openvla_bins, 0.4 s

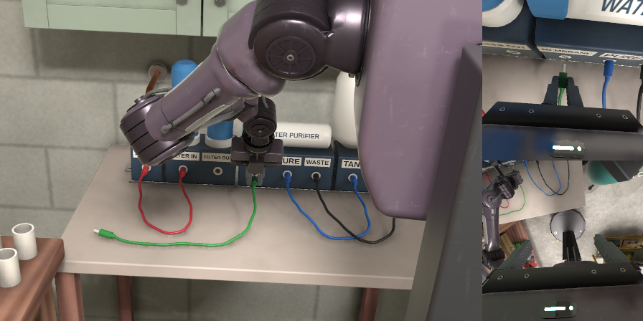R 288 -324 905, -4 90 44, 99 10 -10, 110. L 31 43 1348, -3 62 78, 100 5 0, 13. Base. Camera 686, 4 -90 -44

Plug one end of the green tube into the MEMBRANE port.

128 128 128 128 128 128 255 129 120 141 130 128 128 0 128 128 128
